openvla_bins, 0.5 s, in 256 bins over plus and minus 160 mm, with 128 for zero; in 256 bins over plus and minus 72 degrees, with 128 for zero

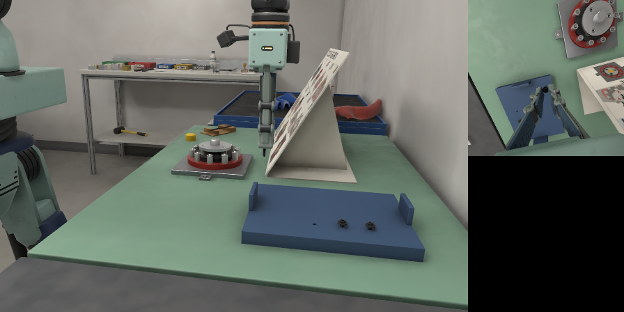R 58 -37 709, -1 96 28, 16 -27 95, 14. Base. Camera 1137, 2 -96 -29

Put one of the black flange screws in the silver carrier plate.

88 103 210 128 134 130 20 128 128 128
